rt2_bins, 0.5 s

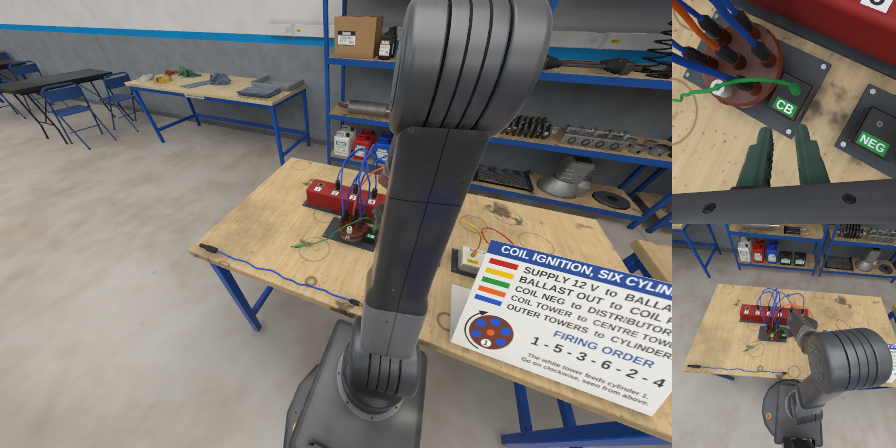R 460 89 125, 27 34 -90, 54 -83 -15, 19. Base. Head 22 44. Camera -93 31 658, 67 26 -70, 37 -93 0

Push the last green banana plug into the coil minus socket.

0 104 145 147 140 174 73 212 128 128 128 128 128
